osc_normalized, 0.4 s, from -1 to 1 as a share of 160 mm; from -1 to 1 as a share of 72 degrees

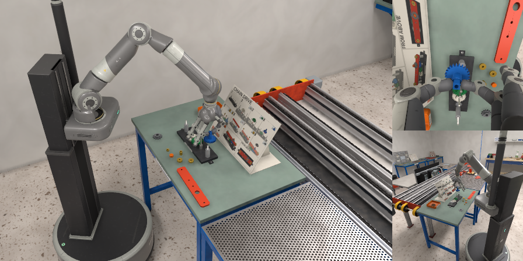R 639 61 155, 1 0 -100, -84 -54 -1, 14, tips 0 -21 158, 30 100 175, 0 17 160, -30 108 170. Base. Camera 704 -1501 1352, -7 80 -60, 100 9 0

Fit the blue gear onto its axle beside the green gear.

[-0.269, 0.269, -0.035, 0.000, 0.000, -0.008, 1.00, 0.000, 0.000, 0.000, 0.000, 0.000, 0.000, 0.000, 0.000, 0.000, 0.000, 0.000, 0.000, 0.000, 0.000, 0.000]
